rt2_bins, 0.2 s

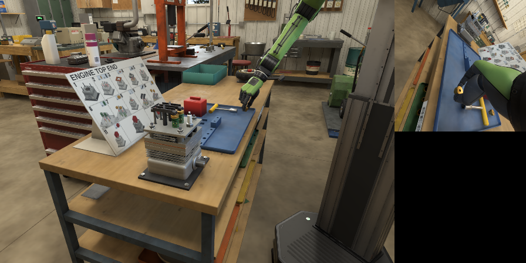R 210 -430 867, 11 -22 -97, 97 25 5, 9, tips 15 30 124, 16 62 125, 6 45 62, -10 42 56. Base. Camera 969 365 1240, -48 -77 -42, -85 53 -1

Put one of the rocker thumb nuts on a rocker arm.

0 128 128 128 128 128 128 255 128 128 128 128 128 128 128 128 128 128 128 128 128 128 128
